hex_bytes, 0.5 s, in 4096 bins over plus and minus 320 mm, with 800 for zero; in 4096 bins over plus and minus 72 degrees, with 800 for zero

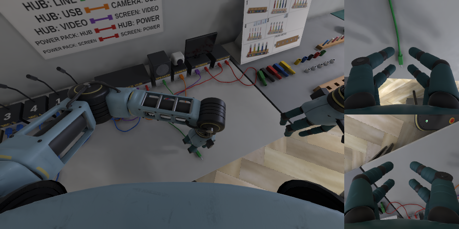R 370 381 171, 0 100 1, -100 0 0, 27, tips 18 -21 131, 19 22 131, -19 22 131, -19 -22 131. L 96 512 164, 0 100 0, 90 0 43, 23, tips 18 20 131, 19 -20 131, -19 -19 131, -19 19 131. Base. Head 0 60. Camera 572, 0 87 50, 100 0 0

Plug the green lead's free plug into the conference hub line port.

800800800800800800C218008008008008008008008008008008008007DA7E68ED8047FE78BD858007E680080081880080081A8008007E1800800800800800800
